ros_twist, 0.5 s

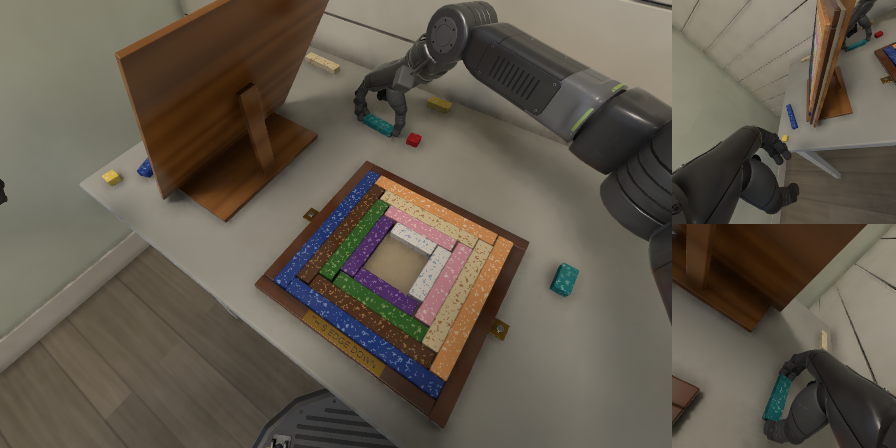R 675 -14 816, 1 -1 -100, 58 82 0, 64, tips 15 7 124, 24 86 126, 6 86 125, -10 40 59, -21 40 54. L 305 412 974, 0 0 -100, -100 0 0, 34, tips 15 -23 124, 24 -71 125, 6 -72 125, -10 -40 66, -22 -39 60. Base. Head 6 47. Camera 158 10 1239, 54 7 -84, 10 -99 -2

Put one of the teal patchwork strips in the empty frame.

right_twist: {linear: {x: 0.036, y: -0.064, z: 0.039}, angular: {x: 0.00, y: 0.00, z: 0.00}}
right_gripper: {position: 0.049}
right_thumb: {thumb_x: -0.001, thumb_y: 0.002, thumb_z: 0.000}
right_index: {index_x: 0.000, index_y: 0.000, index_z: 0.000}
right_middle: {middle_x: 0.000, middle_y: 0.000, middle_z: 0.000}
right_ring: {ring_x: -0.001, ring_y: 0.002, ring_z: -0.003}
right_little: {little_x: -0.001, little_y: 0.002, little_z: -0.003}
left_twist: {linear: {x: 0.000, y: 0.000, z: 0.000}, angular: {x: 0.00, y: 0.00, z: 0.00}}
left_gripper: {position: 0.034}
left_thumb: {thumb_x: 0.000, thumb_y: 0.000, thumb_z: 0.000}
left_index: {index_x: 0.000, index_y: 0.000, index_z: 0.000}
left_middle: {middle_x: 0.000, middle_y: 0.000, middle_z: 0.000}
left_ring: {ring_x: 0.000, ring_y: 0.000, ring_z: 0.000}
left_little: {little_x: 0.000, little_y: 0.000, little_z: 0.000}
cmd_vel: {linear: {x: 0.000, y: 0.000}, angular: {z: 0.000}}
head: {pan: 0.00, tilt: 0.00}
